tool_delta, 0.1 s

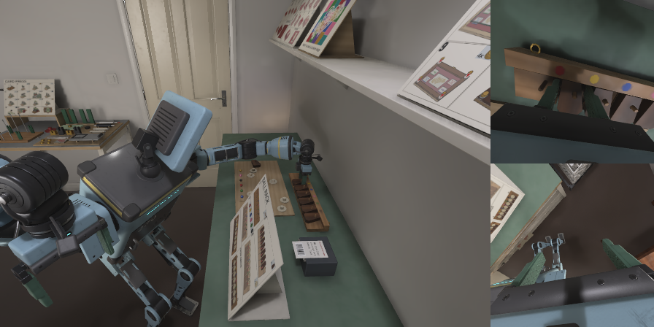R -318 408 292, 0 100 0, -47 0 -88, 110. L 312 757 1099, -1 100 1, 4 1 -100, 47. Base. Camera 793, 0 51 86, 100 0 0

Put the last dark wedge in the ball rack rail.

R500500500 L500500498500500500507 B500500500
